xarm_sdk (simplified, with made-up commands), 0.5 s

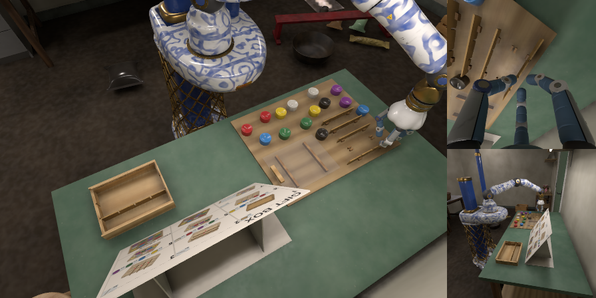R 592 322 863, 1 -2 -100, 100 0 1, 20, tips 0 -18 146, 15 9 147, -16 9 147. Base. Camera 749 -318 1511, -46 25 -85, 47 88 0
arm.set_servo_cartesian([591.5, 322.5, 863.0, 179.7, 1.2, 90.0])
arm.set_gripper_position(119)
arm.move_thumb(0.0, -17.8, 146.5)
arm.move_index(15.4, 9.2, 146.7)
arm.move_middle(-15.6, 9.0, 146.9)
base.move(0.0, 0.0, 0.0)

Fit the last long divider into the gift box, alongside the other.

arm.set_servo_cartesian([594.2, 330.6, 858.3, 179.4, 0.9, 90.1])
arm.move_index(15.5, 9.2, 146.7)
arm.move_middle(-15.8, 9.0, 146.9)
